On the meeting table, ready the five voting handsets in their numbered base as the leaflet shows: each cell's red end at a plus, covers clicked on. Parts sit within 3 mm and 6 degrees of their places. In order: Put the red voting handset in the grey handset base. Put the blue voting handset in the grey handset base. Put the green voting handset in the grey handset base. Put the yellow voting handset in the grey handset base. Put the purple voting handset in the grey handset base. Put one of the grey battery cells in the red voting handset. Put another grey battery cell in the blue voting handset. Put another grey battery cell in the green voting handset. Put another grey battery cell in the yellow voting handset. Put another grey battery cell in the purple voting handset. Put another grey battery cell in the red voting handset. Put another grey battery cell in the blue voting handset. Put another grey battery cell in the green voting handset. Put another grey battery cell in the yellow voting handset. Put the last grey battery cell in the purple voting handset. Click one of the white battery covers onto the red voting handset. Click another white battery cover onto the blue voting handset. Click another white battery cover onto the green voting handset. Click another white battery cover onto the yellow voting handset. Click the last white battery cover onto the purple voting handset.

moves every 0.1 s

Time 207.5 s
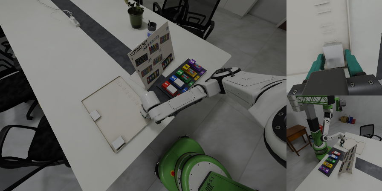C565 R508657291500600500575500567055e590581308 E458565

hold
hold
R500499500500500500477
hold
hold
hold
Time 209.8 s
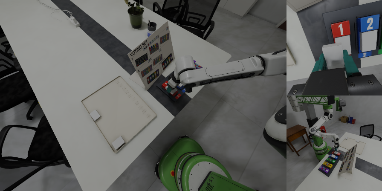C565 R551637331501600506574496567044e625545304 E458565

R546499543502499500500e514475492
R546500544502500500500e510479494
R546501544502500500500
R544504542502500499500
R540508538502500499500
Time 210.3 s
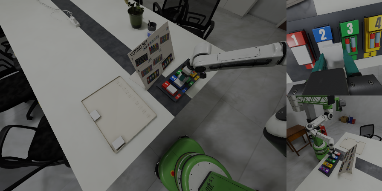C565 R575638354501600509574493567044e630535301 E458565

R528513526
R515515514
R506510505
hold
R500500499
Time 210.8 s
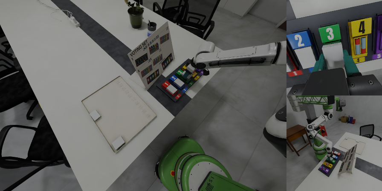C565 R584643362501599510574492567044e629537302 E458565

hold
hold
hold
R500505500
R500510500
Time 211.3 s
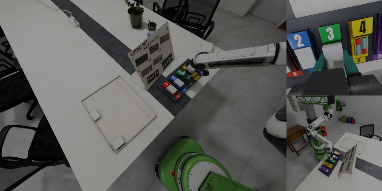C565 R583644362501599510574492567044e629538302 E458565

R500510499
R500506500e499508498
R500503502e500510496
R500502504499500501500e499510497
R500502503497500501500
